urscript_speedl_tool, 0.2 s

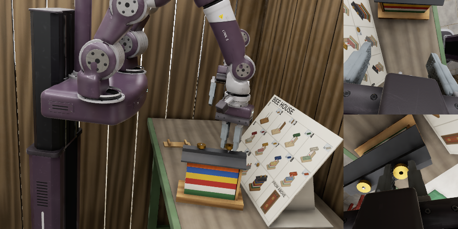R 202 376 922, 1 100 1, 91 0 -42, 25. L 209 305 1095, -11 88 -45, -97 1 25, 94. Base. Camera 555, 3 31 95, 100 -9 0

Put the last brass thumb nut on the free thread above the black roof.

speedl(in_tool([-0.001, 0.000, 0.021, 0.00, 0.00, 0.59]), a=5) # right
rq_move(215) # right
speedl(in_tool([0.000, 0.000, 0.000, 0.00, 0.00, 0.00]), a=5) # left
rq_move(0) # left
set_base([0.000, 0.000, 0.00])
